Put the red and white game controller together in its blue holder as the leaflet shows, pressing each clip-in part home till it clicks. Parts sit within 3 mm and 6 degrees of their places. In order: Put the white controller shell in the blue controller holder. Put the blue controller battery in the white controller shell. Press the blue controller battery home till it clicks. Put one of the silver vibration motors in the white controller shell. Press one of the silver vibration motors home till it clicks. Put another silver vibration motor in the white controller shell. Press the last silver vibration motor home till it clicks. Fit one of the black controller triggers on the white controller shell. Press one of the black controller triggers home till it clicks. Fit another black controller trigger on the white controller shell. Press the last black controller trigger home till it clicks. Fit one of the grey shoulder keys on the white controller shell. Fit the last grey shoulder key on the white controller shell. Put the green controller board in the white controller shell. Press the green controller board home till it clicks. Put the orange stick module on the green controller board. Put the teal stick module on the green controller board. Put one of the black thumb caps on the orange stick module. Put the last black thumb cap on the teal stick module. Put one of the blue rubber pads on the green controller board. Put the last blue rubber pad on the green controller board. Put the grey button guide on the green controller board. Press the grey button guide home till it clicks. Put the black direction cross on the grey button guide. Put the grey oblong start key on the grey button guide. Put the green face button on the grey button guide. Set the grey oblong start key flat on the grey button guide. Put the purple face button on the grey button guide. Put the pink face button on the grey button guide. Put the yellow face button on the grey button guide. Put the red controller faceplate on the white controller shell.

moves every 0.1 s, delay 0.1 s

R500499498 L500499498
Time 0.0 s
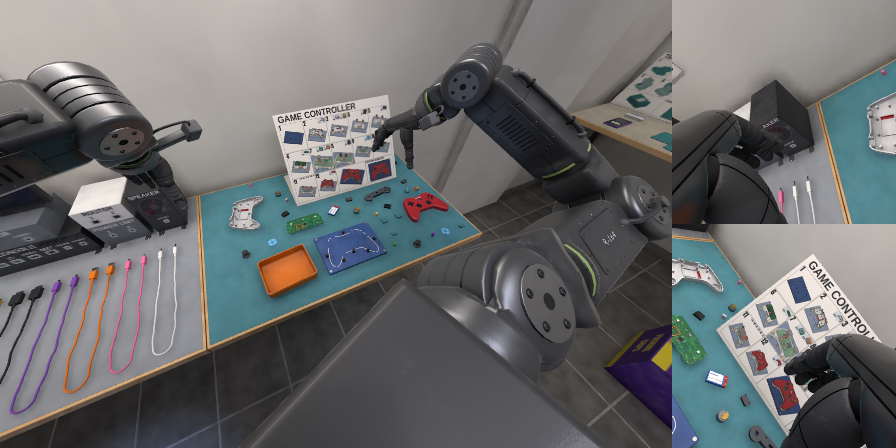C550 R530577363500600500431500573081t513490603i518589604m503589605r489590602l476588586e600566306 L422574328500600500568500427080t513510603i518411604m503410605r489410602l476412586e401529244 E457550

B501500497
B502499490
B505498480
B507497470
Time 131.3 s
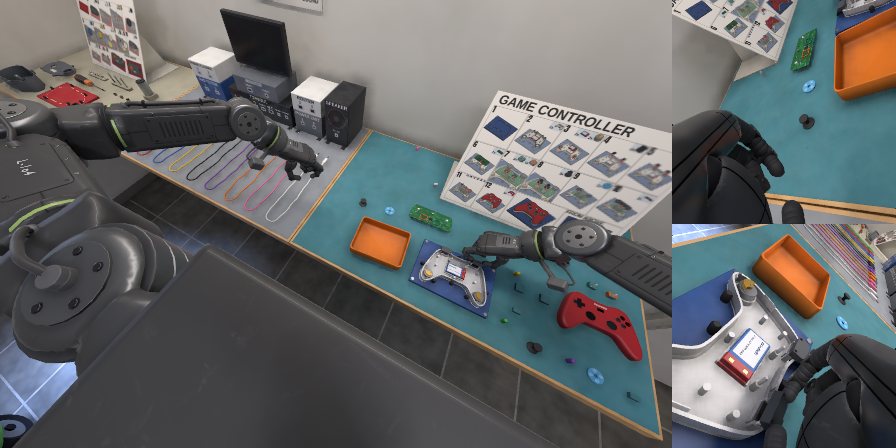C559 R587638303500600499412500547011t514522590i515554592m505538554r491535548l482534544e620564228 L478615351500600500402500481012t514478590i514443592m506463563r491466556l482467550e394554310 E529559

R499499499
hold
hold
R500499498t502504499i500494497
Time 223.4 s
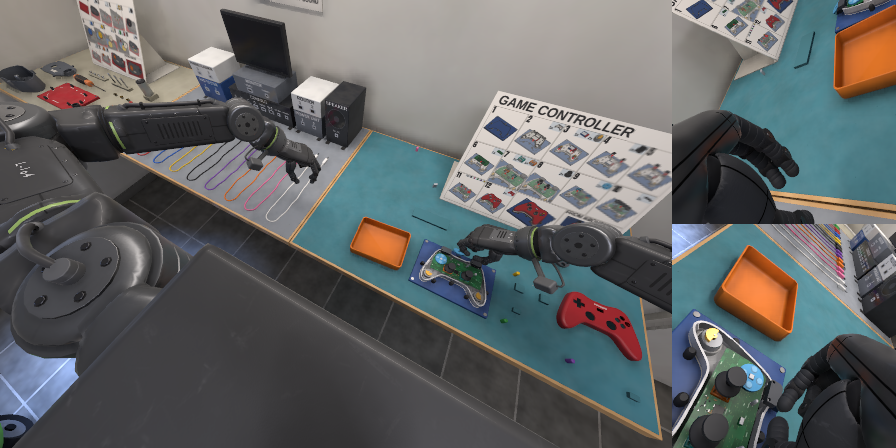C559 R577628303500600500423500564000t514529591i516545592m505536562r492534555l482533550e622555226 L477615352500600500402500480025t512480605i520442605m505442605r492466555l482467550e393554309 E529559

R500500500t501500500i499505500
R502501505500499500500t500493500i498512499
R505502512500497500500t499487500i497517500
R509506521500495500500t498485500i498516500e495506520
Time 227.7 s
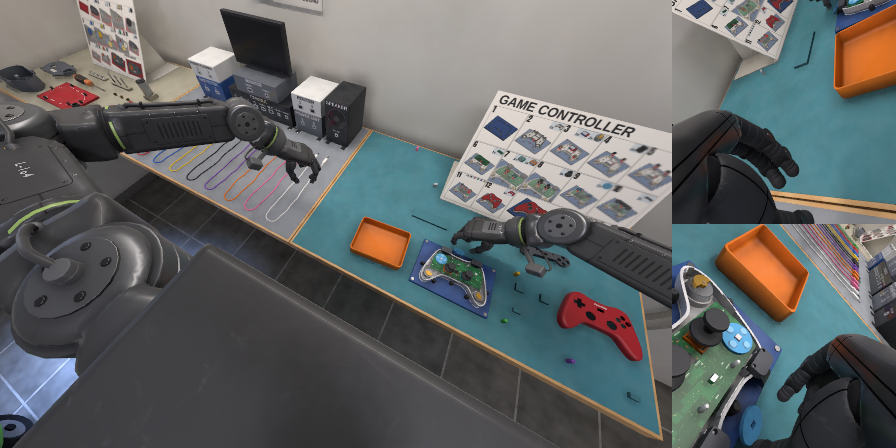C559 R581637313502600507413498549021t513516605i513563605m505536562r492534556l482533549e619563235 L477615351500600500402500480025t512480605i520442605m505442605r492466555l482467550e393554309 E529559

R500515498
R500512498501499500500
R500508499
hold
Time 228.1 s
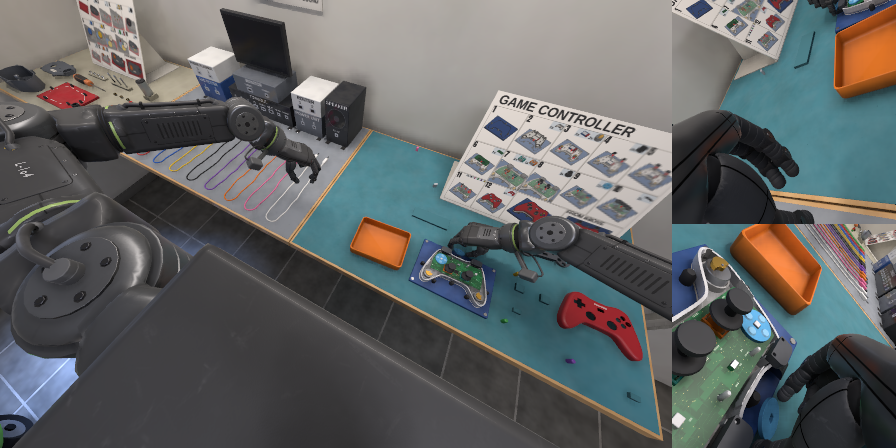C559 R581642312503600509412498548021t513516605i513563605m505536562r492534556l482533549e618566235 L477615351500600500402500480025t512480605i520442605m505442605r492466555l482467550e393554309 E529559

R500501499500500500500
hold
hold
Rt500505500i500495500
hold
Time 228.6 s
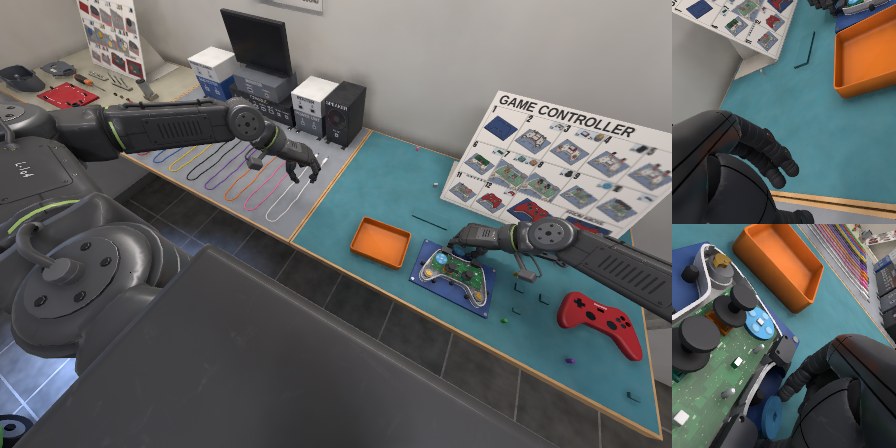C559 R581642312503600509412498548020t513516605i513562605m505536562r492534556l482533549e618566235 L477615352500600500402500480025t512480605i520442605m505442605r492466555l482467550e394554309 E529559

hold
Rt500505500i500495500
Rt500505500
Rt500502500i500499500
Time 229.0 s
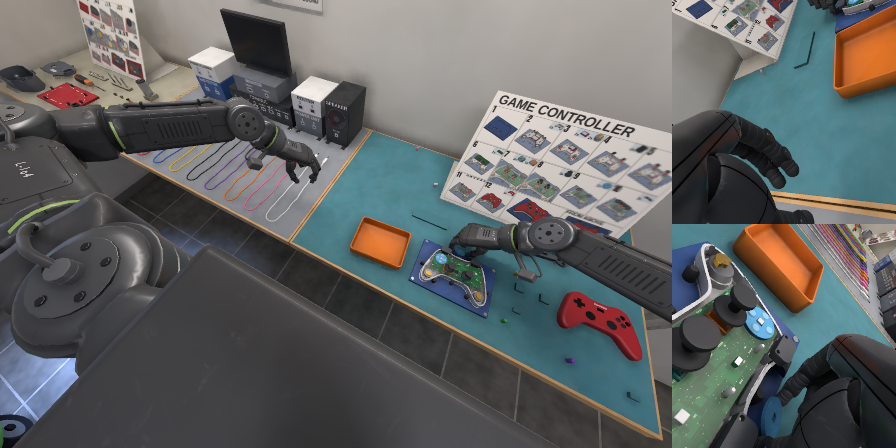C559 R581642312503600509412498548016t513519605i513557606m505536562r492534556l482533549e618566235 L477615352500600500402500480025t512480605i520442605m505442605r492466555l482467550e394554309 E529559

Rt500506499i500496499m500500499r500500499
Rm500500498r500500498l501501498
Rt500508499i500494499m500500497r500500497
R499500499m500500497
Rr500500498l500500498
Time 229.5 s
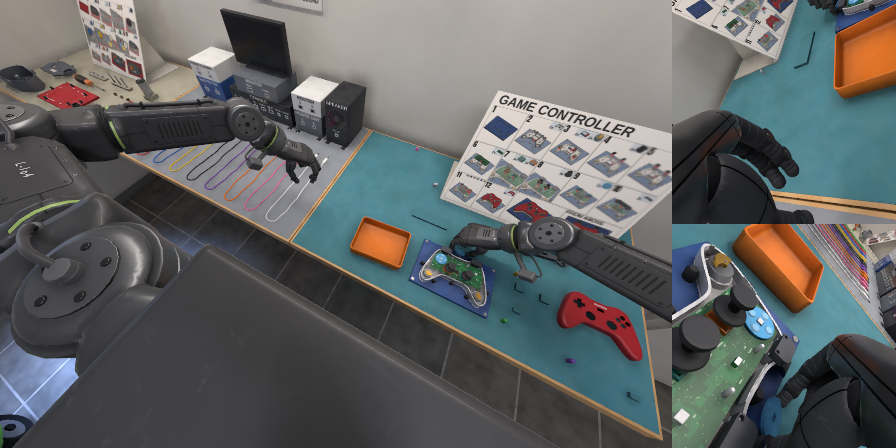C559 R581642312503600509412498548015t513519605i512557605m505536560r492534553l482534548e618566235 L477615352500600500402500480025t512480605i520442605m505442605r492466555l482467550e394554309 E529559

Ri501495499m500500498r500501498
hold
hold
hold
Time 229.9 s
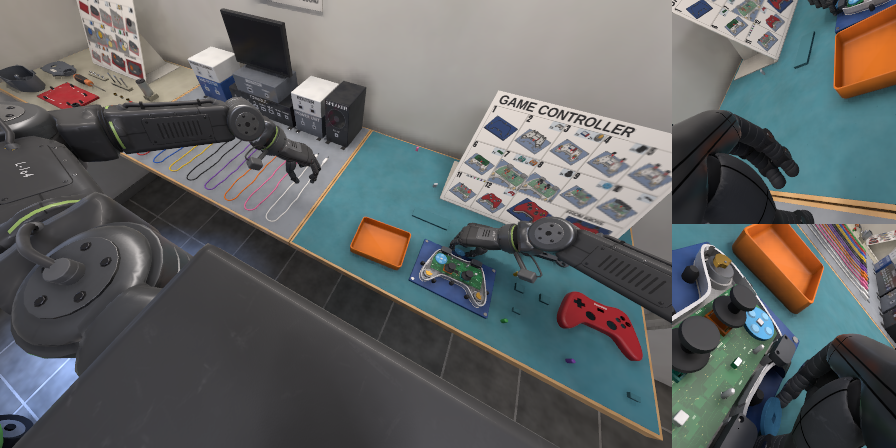C559 R581642312503600509412498548015t512519605i513557606m505536558r492535551l482534546e618566235 L477615352500600500402500480025t512480605i520442605m505442605r492466555l482467550e394554309 E529559

hold
R499497499
R500493499e501493500
R501488500498503501500
R503486501496505503500
R505487503492510505500
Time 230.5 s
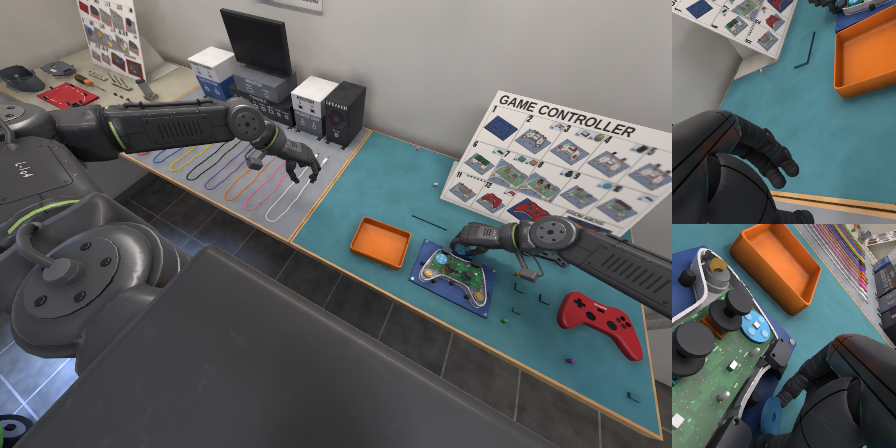C559 R581640312502600508413498550014t512520605i513557606m505536558r492535551l482534546e619563235 L477615351500600500402500480025t512480605i520442605m505442605r492466555l482467550e393554309 E529559

R508490505489513507500
R510494507488516509500
R511496507488517510500
R511498506488517511500
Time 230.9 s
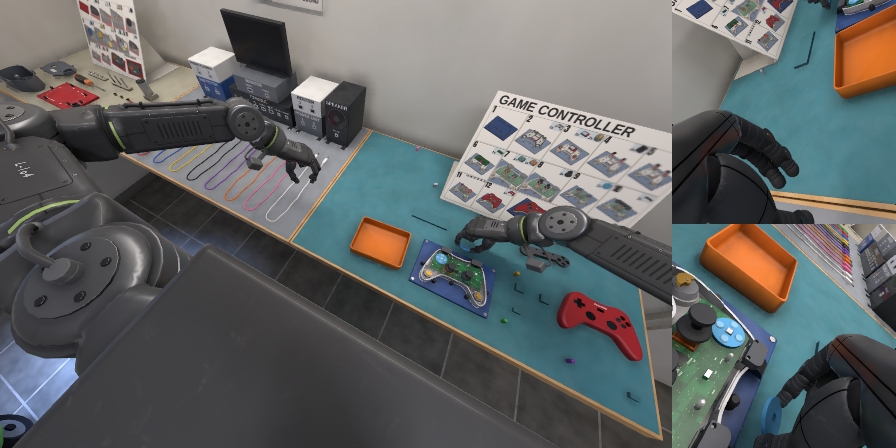C559 R583637314494600496422498562014t512520605i513557606m505536558r492535551l482534546e618563237 L477615351500600500402500480025t512480605i520442605m505442605r492466555l482467550e393554309 E529559

R511499506488517511500
R511500506489517512500
R511501506489517512500
R511501506490517513500
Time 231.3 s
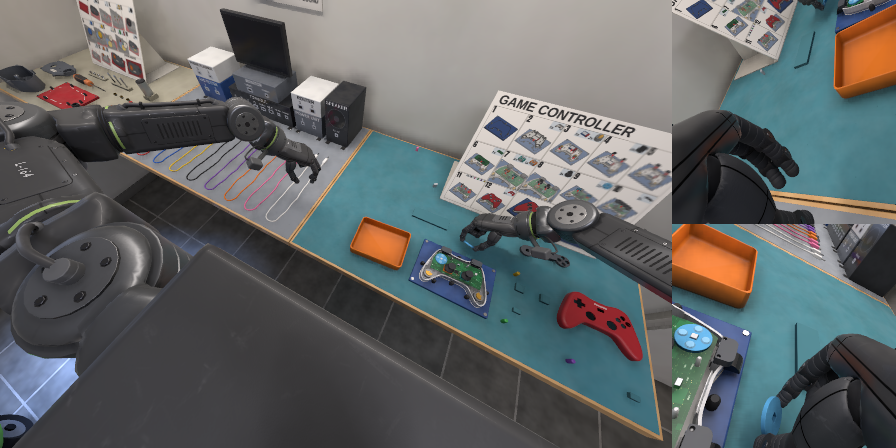C559 R587637316477596484437498578014t512520605i513557606m505536558r492535551l482534546e617566239 L477615351500600500402500480025t512480605i520442605m505442605r492466555l482467550e393554309 E529559

R511500505491517513500e497507505
R511500505492517514500e497507504
R512501505492517514500e496509502
R512501505493518514500e497514500
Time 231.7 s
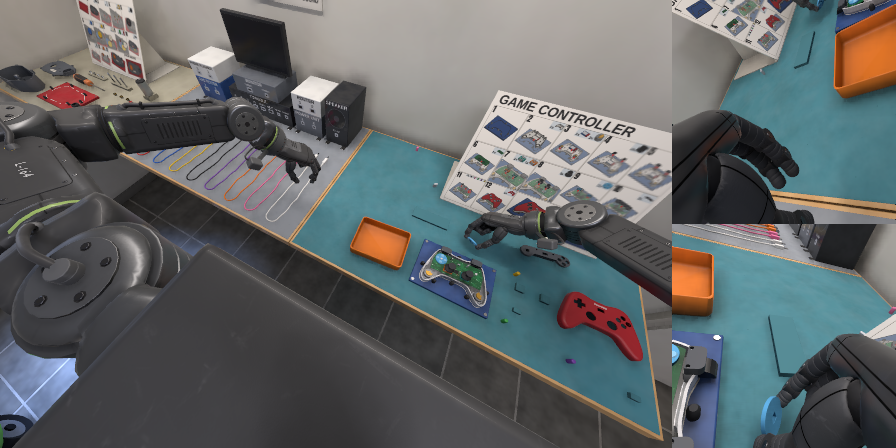C559 R590636318462590480452499587014t512520605i513557606m505536558r492535551l482534546e616568240 L477615351500600500402500480025t512480605i520442605m505442605r492466555l482467550e393554309 E529559

R512501504494518515500e497518498
R512501504494518515500e496521495
R512501504495517516500e495522495
R511502503496517516500e495523495
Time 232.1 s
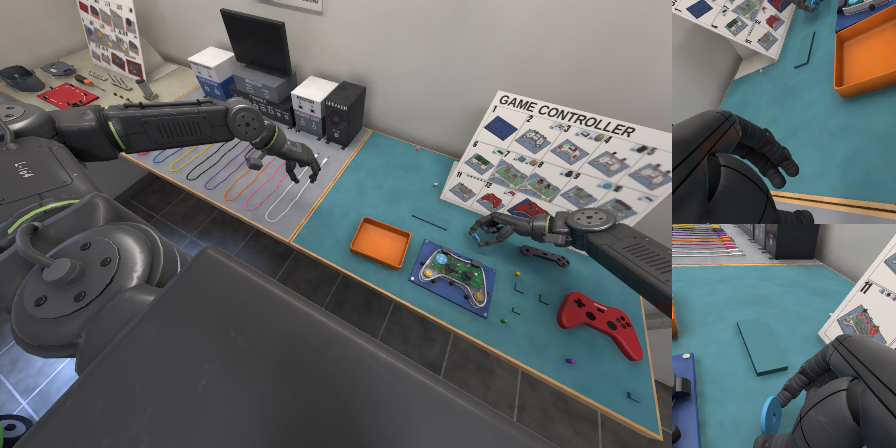C559 R593637320443580483471499596014t512520605i513557606m505536558r492535551l482534546e615574239 L477615351500600500402500480025t512480605i520442605m505442605r492466555l482467550e393554309 E529559

R511503503497517516500e494523494
R511505503498517515500e494523493
R510506503498515514500e492522494
R507507502499512511500e493520496
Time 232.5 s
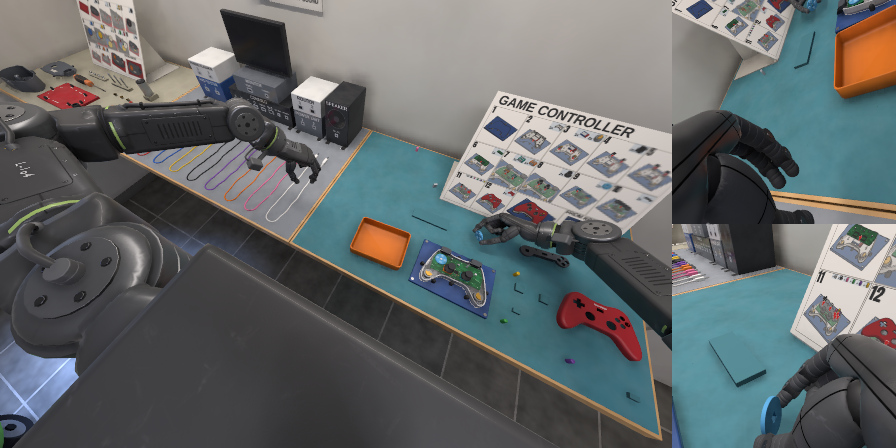C559 R596638322427568493489499599014t512520605i513557606m505536558r492535551l482534546e613582236 L477615351500600500402500480025t512480605i520442605m505442605r492466555l482467550e393554309 E529559

R505507501500508507500e493515497
R502505500500505504500
hold
hold
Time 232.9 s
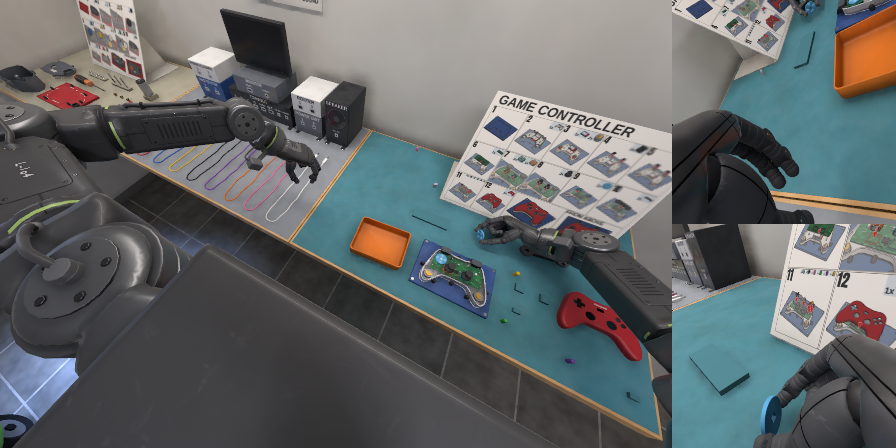C559 R598640323421562499498500600014t512520605i513557606m505536558r492535551l482534546e611585236 L477615351500600500402500480025t512480605i520442605m505442605r492466555l482467550e393554309 E529559

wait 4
R499498499
hold
hold
hold
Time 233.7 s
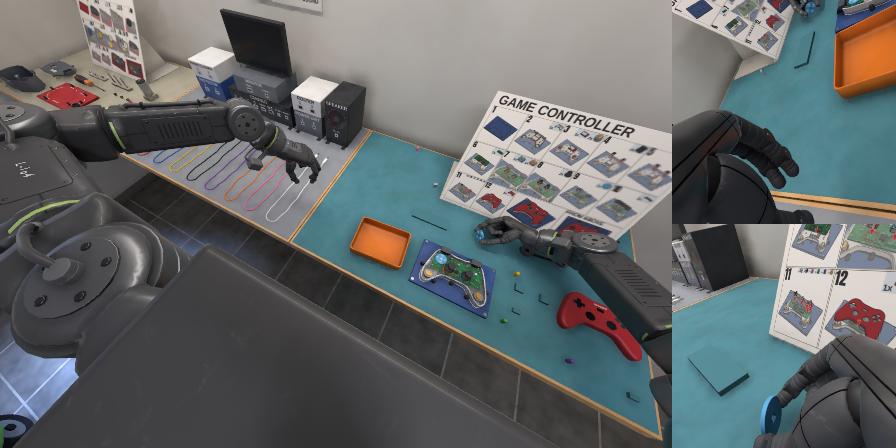C559 R597640323421562499499500600014t512520605i513557606m505536558r492535551l482534546e612585235 L477615351500600500402500480025t512480605i520442605m505442605r492466555l482467550e393554309 E529559

R500502499
R500505499
R500506499
R500505499e495508503
R501503498500500499500
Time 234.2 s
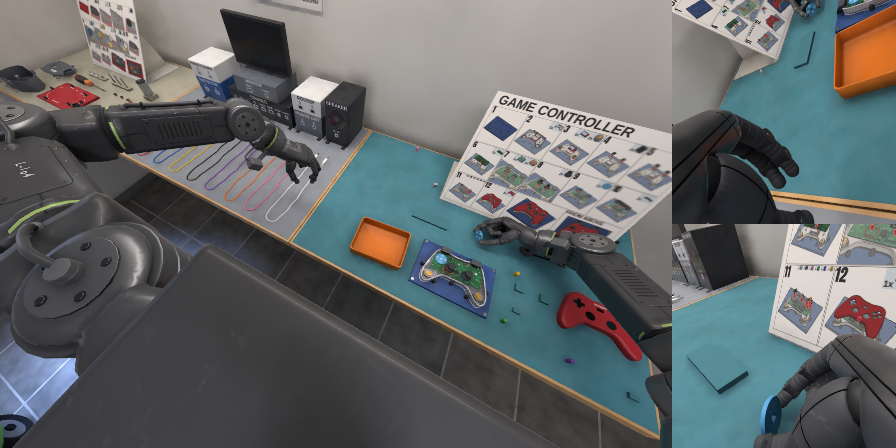C559 R597641323421561499499500600014t512520605i513557606m505536558r492535551l482534546e611587236 L477615351500600500402500480025t512480605i520442605m505442605r492466555l482467550e393554309 E529559

R502502498500500498500
R503500498500500495500
R503500499500500493500
R503499499501500491500
